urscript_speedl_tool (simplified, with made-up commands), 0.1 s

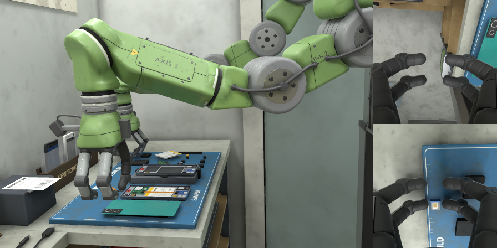R -210 334 1213, 2 100 9, 98 0 -18, 21, tips 18 -19 131, 18 18 130, -18 18 131, -18 -18 131. L -149 239 616, 0 100 0, 17 0 99, 25, tips 18 21 130, 18 -20 131, -18 -20 130, -18 21 131. Base. Camera 349, -1 19 98, 100 5 0

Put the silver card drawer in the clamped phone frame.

right: speedl(in_tool([0.000, 0.000, 0.000, 0.00, 0.00, 0.00]), a=5)
right: rq_move(219)
right: set_thumb([0.000, 0.029, 0.000])
right: set_index([0.000, -0.022, -0.001])
right: set_middle([0.000, -0.027, -0.003])
right: set_ring([0.000, 0.032, -0.001])
left: speedl(in_tool([0.000, 0.000, 0.000, 0.00, 0.00, 0.00]), a=5)
left: rq_move(205)
left: set_thumb([0.000, 0.000, 0.000])
left: set_index([0.000, 0.000, 0.000])
left: set_middle([0.000, 0.000, 0.000])
left: set_ring([0.000, 0.000, 0.000])
set_base([0.000, 0.000, 0.00])
